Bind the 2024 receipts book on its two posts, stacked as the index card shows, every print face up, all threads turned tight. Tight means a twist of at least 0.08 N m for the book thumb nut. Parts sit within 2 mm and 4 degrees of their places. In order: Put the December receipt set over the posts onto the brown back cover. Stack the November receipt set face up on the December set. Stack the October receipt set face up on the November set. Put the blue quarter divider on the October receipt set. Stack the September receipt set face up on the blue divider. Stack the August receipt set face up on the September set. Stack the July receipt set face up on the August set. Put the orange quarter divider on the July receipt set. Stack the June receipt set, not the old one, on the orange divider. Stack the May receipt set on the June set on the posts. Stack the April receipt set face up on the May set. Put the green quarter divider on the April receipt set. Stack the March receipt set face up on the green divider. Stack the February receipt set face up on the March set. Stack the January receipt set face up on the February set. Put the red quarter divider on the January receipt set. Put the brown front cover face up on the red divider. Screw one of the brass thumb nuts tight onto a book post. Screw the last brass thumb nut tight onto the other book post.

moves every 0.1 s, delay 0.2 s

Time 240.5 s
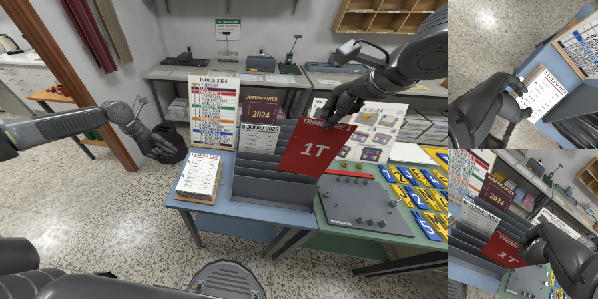C545 R568559335491599494520507598000t515541624i524553625m508553625r490541558l479540553e622516256 L448605356584553487547418468033t515477624i524429625m506429625r490459566l478460559e376546289 E508545

R445502515488505511500r500501499l500501499 L516477498509514490500
R446502514488505511500e465492537 L516477498510513490500
R447502513488506510500 L517476498510513490500
R448502513488506510500 L517476497509514490500
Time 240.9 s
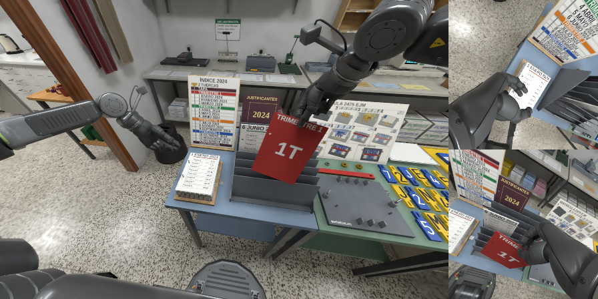C545 R549560338475594477525529592000t515541624i524553625m508553625r490542556l478541551e612511270 L454596354586544476528418450033t515477624i524429625m506429625r490459566l478460559e376546287 E508545

R447502513489506511500 L518475497509514491500
R448502513489506511500 L518476498510514491500
R451502512489505510500e464508528 L518476498510513490500
R456502510490504509500e467508523 L517476497509513490500
